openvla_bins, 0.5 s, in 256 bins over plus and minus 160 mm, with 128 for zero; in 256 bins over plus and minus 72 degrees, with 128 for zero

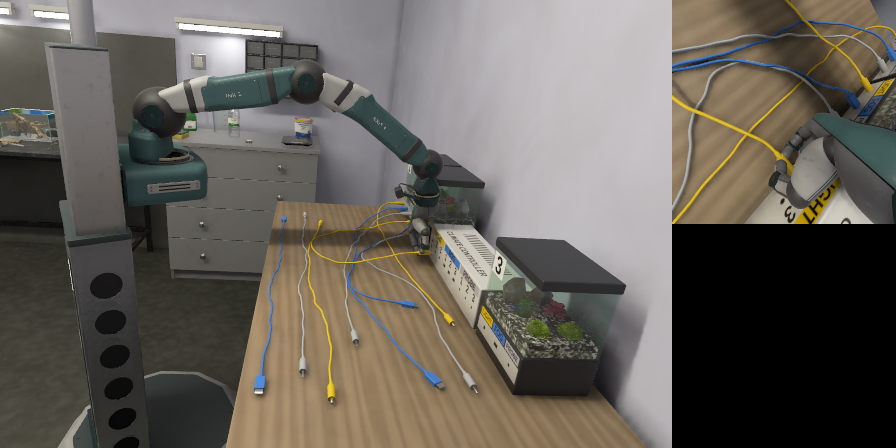R 228 83 1147, 13 96 -27, -11 28 95, 0, tips 19 36 106, 18 57 108, 7 45 62. Base. Camera 491, 8 -93 -35

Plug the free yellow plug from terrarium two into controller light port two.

134 126 130 128 114 128 0 128 128 128 128 128 128 128 128 128 128 128 128
